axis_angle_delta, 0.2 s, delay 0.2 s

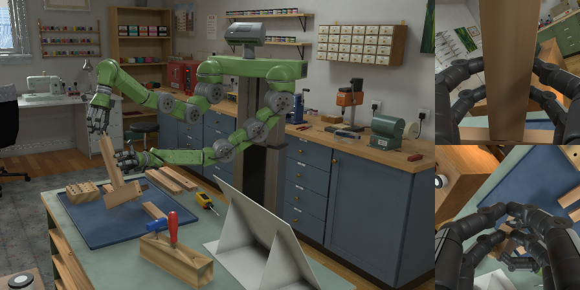R 724 -284 356, 36 6 -93, -83 -43 -35, 0, tips 18 -8 146, 18 5 146, -18 10 147, -18 -10 147. L 732 -183 242, 99 3 16, 11 -85 -51, 42, tips 19 30 145, 18 -29 144, -18 -29 144, -18 30 145. Base. Camera 1688 1002 747, -78 -56 -28, -58 81 2

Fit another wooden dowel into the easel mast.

right position: 0.1 0.6 0.7; rotation: 0.95 -0.29 0.14 1.3; thumb: 0.0 0.3 -0.1; index: 0.0 -0.4 -0.2; middle: 0.0 -0.6 -0.2; ring: 0.0 0.6 -0.2
left position: 0.0 0.0 0.1; rotation: 0.98 -0.19 -0.03 0.4; gripper: 2.8; thumb: 0.0 -4.7 -2.6; index: 0.0 6.0 -4.5; middle: 0.0 6.0 -4.4; ring: 0.0 -6.2 -4.5
base: 0.0 0.0 0.0
